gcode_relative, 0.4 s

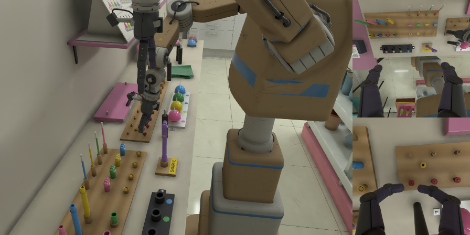R 423 -79 46, 20 -3 -98, -11 -99 0, 26, tips 0 -22 130, 0 20 130. L 342 227 408, 0 0 -100, 0 -100 0, 126, tips 0 75 146, 0 -74 147. Base. Camera 216 854 677, 7 -85 -52, -99 -10 3

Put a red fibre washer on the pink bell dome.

T1 G91 G1 X0.4 Y0.3 Z-2.0 A0.2 B0.0 C0.6 S26.6
